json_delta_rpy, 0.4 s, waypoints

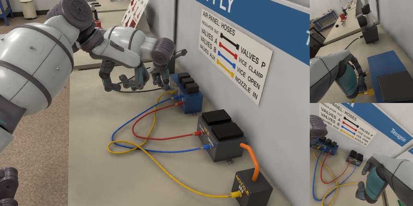R 680 -378 285, 0 0 -100, 95 -31 0, 14, tips 24 34 133, 26 82 135, 8 54 93. L 956 -29 32, 13 -16 -98, 12 -98 17, 0, tips 27 -42 133, 29 -70 135, 9 -56 78. Base. Camera 515 -1001 678, 31 77 -56, 92 -38 -1

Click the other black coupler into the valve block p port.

{"right": {"position": {"x": 0.0, "y": -0.1, "z": 0.0}, "thumb": {"thumb_x": 0.0, "thumb_y": -0.2, "thumb_z": 0.0}, "index": {"index_x": 0.0, "index_y": -0.1, "index_z": 0.0}, "middle": {"middle_x": 0.0, "middle_y": 0.0, "middle_z": 0.1}}, "left": {"position": {"x": 10.8, "y": -3.9, "z": -0.1}, "rotation": {"roll": 0.0, "pitch": 0.1, "yaw": -0.8}, "thumb": {"thumb_x": 2.8, "thumb_y": -15.0, "thumb_z": -7.1}, "index": {"index_x": 1.2, "index_y": 14.4, "index_z": -8.4}, "middle": {"middle_x": 0.0, "middle_y": 0.0, "middle_z": -0.1}}, "base": {"forward": -0.1, "left": 0.0, "turn_left": 0.0}}
